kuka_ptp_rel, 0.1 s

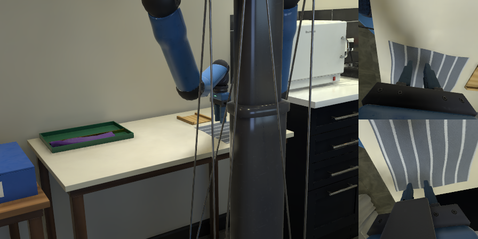R joints 20 8 101 0 -109 -115, 454 -352 78, 0 0 -100, 100 10 0, 30. L joints -46 27 73 0 -100 -38, 437 -160 77, 0 0 -100, 99 10 0, 30. Torso joints 722. Base. Camera -1174 661 568, 90 -35 -26, -37 -93 -4

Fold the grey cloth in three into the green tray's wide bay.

R: PTP_REL {A1 0.38, A2 -0.37, A3 -1.81, A4 0.02, A5 2.16, A6 -0.19}
L: PTP_REL {A1 -0.26, A2 0.23, A3 -2.54, A4 -0.04, A5 2.26, A6 0.09}
